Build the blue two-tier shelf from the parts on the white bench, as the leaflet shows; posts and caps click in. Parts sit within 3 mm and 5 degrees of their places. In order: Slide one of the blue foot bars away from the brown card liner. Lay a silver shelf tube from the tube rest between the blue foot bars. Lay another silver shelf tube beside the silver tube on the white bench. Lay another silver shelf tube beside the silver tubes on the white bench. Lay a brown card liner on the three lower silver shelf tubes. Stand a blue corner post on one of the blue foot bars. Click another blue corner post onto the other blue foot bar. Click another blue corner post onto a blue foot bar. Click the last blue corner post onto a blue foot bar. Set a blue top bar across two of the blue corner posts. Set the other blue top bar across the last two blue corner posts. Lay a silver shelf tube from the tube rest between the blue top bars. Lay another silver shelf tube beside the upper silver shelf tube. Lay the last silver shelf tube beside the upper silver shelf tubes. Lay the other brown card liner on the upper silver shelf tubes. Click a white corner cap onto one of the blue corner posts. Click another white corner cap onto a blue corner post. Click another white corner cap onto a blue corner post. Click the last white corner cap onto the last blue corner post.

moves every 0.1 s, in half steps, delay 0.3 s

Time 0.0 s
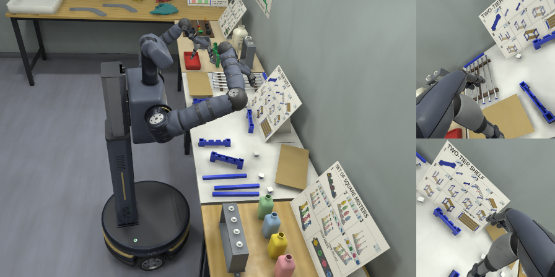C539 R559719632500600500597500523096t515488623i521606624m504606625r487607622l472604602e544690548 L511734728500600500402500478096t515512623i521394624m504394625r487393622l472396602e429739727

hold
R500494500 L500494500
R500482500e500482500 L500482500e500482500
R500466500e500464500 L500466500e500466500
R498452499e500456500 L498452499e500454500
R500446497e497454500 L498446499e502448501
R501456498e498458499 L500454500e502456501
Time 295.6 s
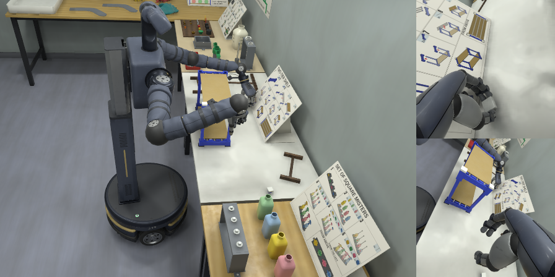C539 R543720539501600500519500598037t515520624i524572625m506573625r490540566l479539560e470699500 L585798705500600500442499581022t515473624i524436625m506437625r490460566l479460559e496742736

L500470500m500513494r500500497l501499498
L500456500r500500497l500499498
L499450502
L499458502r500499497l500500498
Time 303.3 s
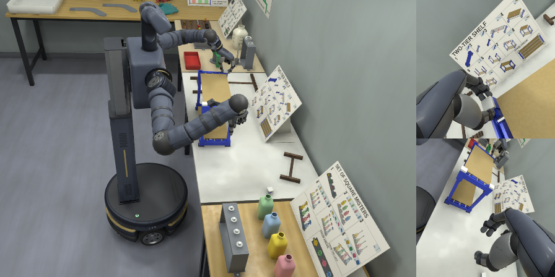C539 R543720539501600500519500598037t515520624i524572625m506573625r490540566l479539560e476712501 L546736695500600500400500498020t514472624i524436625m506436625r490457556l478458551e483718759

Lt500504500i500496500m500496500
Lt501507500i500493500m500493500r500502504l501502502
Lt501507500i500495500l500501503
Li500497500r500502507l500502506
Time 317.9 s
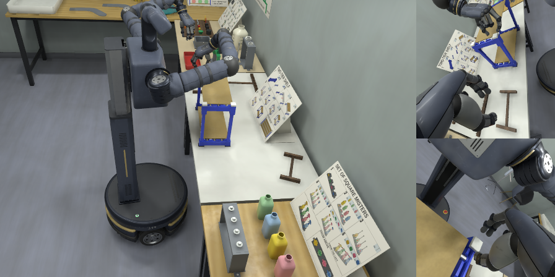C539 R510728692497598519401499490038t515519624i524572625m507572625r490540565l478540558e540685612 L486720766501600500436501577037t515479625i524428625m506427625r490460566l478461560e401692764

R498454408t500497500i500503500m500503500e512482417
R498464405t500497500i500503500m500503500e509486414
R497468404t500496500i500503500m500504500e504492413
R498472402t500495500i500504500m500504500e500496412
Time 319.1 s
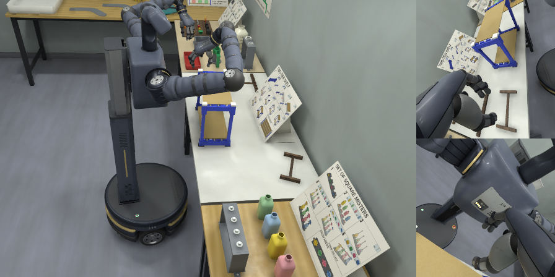C539 R509699636498598519401500490059t515510624i524584625m506584625r490540566l478540559e540676559 L486720766501600500436501577037t515479625i524428625m506427625r490460566l478461560e401692764

hold
hold
R500500500
hold
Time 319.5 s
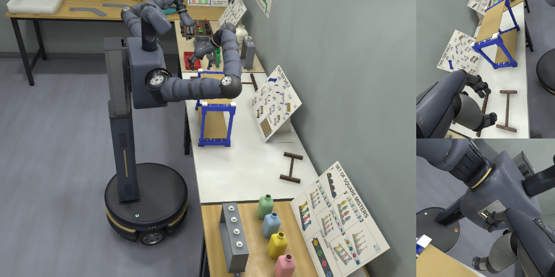C539 R509697625497598519401499490059t515510624i524584625m506584625r490540566l478540559e537677550 L486720766501600500436501577037t515479625i524428625m506427625r490460566l478461560e401692764

Le500486497
Le498470493
Le494464489
Le496462489
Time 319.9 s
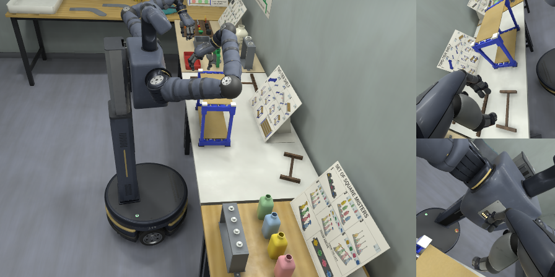C539 R509697625497598519401499490059t515510624i524584625m506584625r490540566l478540559e537677550 L486720766501600500436501577037t515479625i524428625m506427625r490460566l478461560e401692764

Le498458487
Le499456486
Le502458486
hold
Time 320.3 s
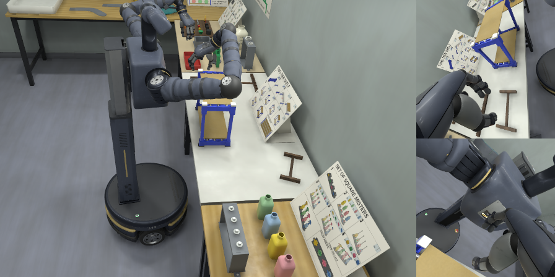C539 R509697625497598519401499490059t515510624i524584625m506584625r490540566l478540559e537677551 L486720766501600500436500577037t515479625i524428625m506427625r490460566l478461560e400685762

hold
hold
hold
R508506485499508502500 L502520491
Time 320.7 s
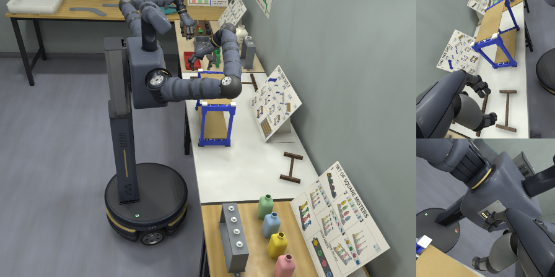C539 R509697625497598519401499490059t515510624i524584625m506584625r490540566l478540559e537677551 L486720766501600500436500577037t515479625i524428625m506427625r490460566l478461560e400677759

R518514471497516500500 L504544480
R526520456496524502500e476518442 L506566466e497500497
R530522444497530503500e466522430 L509582457m500501500
R530522441497534503500e460526427 L508590451
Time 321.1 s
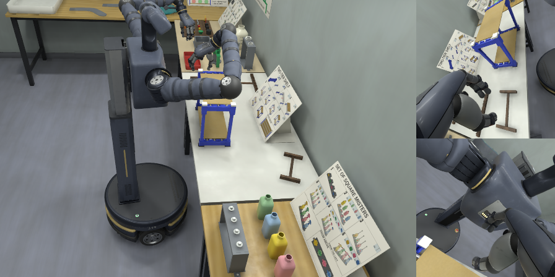C539 R509698624497598518400499492059t515510624i524584625m506584625r490540566l478540559e537678549 L486722766501600500436501577037t515479625i524428625m506427625r490460566l478461560e400677759

R529522446496534502500 L507590447t500499500i500501500
R526520449496534502500 L506590444500500497500
R525518450496534502500 L503590442501498493500t500498500m500501500
R524516449496536502500 L502588438502494489500
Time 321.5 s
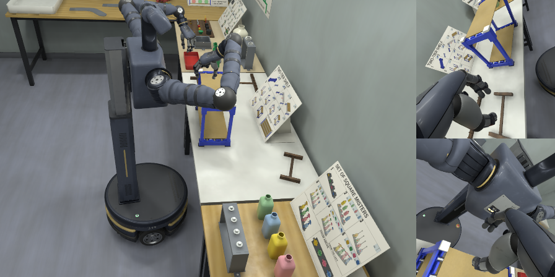C539 R515702615499599516401497510059t515510624i524584625m506584625r490540566l478540559e530683534 L487736758501600500436500577037t515479625i524428625m506427625r490460566l478461560e400678760

R524516449496536502500 L500586436503492484500t500498500
R522516450496534502500 L497584434502492480500i500501500m500501500
R521514452496534502500 L497582431501490477500t500498500i499500500
R520514453496536502500 L495578427500488473500t500499500i500501500m500501500
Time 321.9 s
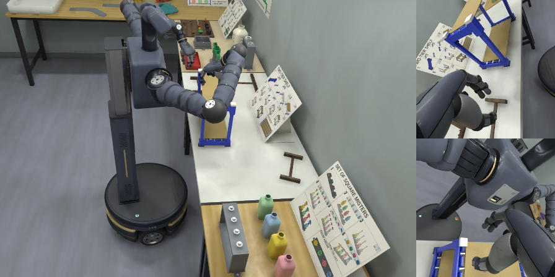C539 R521706603501599514407496536059t515510624i524584625m506584625r490540566l478540559e520689522 L489757746504600501435502576035t515478625i524428625m506428625r490460566l478461560e401680761

R518512455496536502500 L494574425497488473500t500498499i500499500
R517512456496532502500 L494566428497486476500t500499500i500502500m500501500
R517510459499530502500 L493558430496486475500t500499500i500501500
R519510458499530502500 L492556424494486473500t500498500m500501500
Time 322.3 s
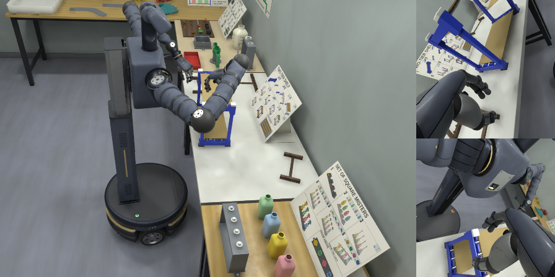C539 R527710591503599510423496563059t515510624i524584625m506584625r490540566l478540559e510694513 L489777728521598502430514571032t515476625i523429625m506429625r490460566l478461560e404684764

R517510454496532502500 L490556414491486471500t501491498i500503499m500504499r500499499l501499498
R518512449496534502500 L486554407488484471500t500497500i500501500m500501500r500499500l501500500
R519512448497536503500 L488544407485482471500t500494499i500503500m500503499r500500499l500500499
R519512448497536503500 L487536409484480473500t500502500i500499500m501500500r500500501l500500501
